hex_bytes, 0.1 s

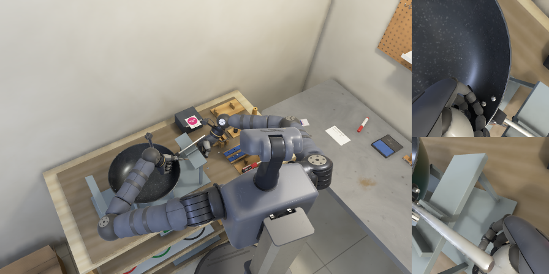R 3 1373 944, -14 50 -85, -65 60 46, 0, tips 17 41 106, 19 56 107, 7 45 63, -11 43 56, -22 42 51. L -112 1300 888, 77 49 41, 57 -82 -8, 0, tips 18 -37 105, 19 -54 108, 6 -44 66, -10 -42 59, -22 -41 53. Base. Camera 1478, 1 78 62, 100 -2 0

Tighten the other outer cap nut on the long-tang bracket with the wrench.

8047F37FE92280F845FFF8008008008008008008008008008008008008008008008008008007F48018D4FFF800800800800800800800800800800800800800800800800800800
